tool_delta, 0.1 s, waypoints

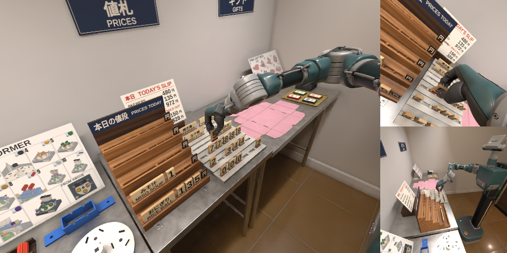R 55 373 536, -6 99 8, -64 -10 76, 3, tips 15 38 124, 23 56 125, 6 56 125, -10 43 56, -22 42 51. Base. Camera 519, -5 54 84, 100 9 0

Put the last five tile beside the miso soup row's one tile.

R623501513498501501497t502516494i498491497m500494497r500500500l501500501 B500500500
